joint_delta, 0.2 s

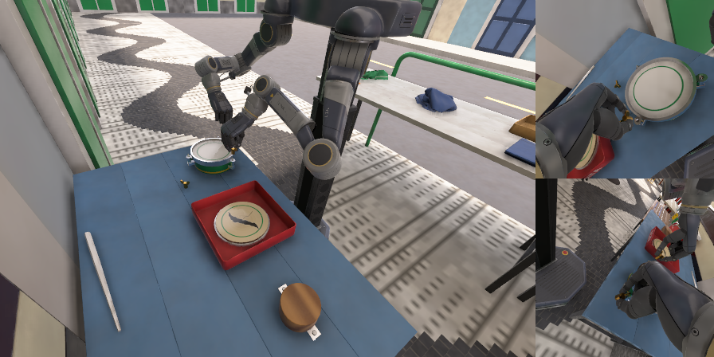R joints 72 53 -95 111 85 -81 -62, 328 -144 87, 0 0 -100, -16 99 0, 1, tips 15 34 124, 17 57 125, 7 44 68, -10 40 61, -21 40 55. L joints 39 48 -100 123 13 -95 72, 377 57 103, 0 0 -100, -100 7 0, 1, tips 16 -35 123, 16 -58 125, 6 -45 63, -10 -43 56, -22 -42 51. Torso joints 649. Base. Camera 639 747 577, -40 -66 -64, -88 47 7

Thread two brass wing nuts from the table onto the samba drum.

R379542549425576436378499t502515495i502484493m500500498r500500499l500500499 L501500500499500501500499t501494498i501505498m500500501r500500500l500500500 B500500500
